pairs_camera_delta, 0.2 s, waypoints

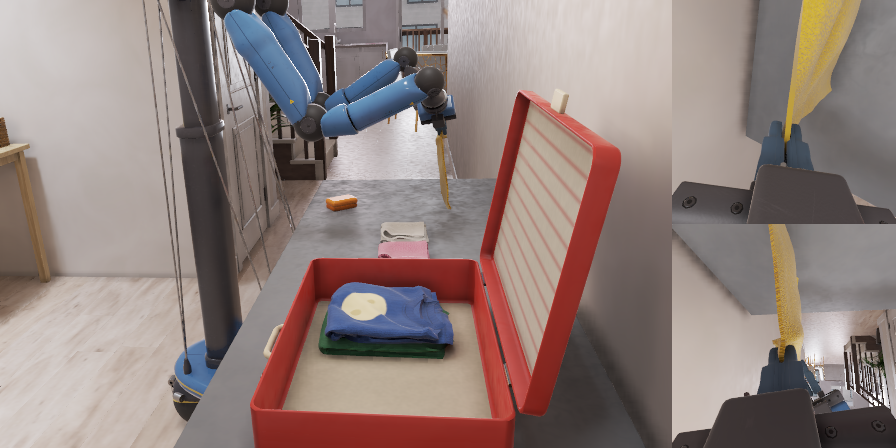R 298 -267 1700, 29 39 87, -96 15 25, 3. L 326 -318 1897, 51 83 23, -85 45 26, 7. Base. Camera 574, -4 -95 -32

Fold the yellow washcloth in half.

R: position x=-7 y=+26 z=+6 rotation rx=-0.1 ry=+0.0 rz=+0.0 grip=-2 | L: position x=-4 y=+26 z=+10 rotation rx=+0.0 ry=+0.1 rz=-0.1 grip=-7 | base forward=+0 left=+0 turn_left=+0.0
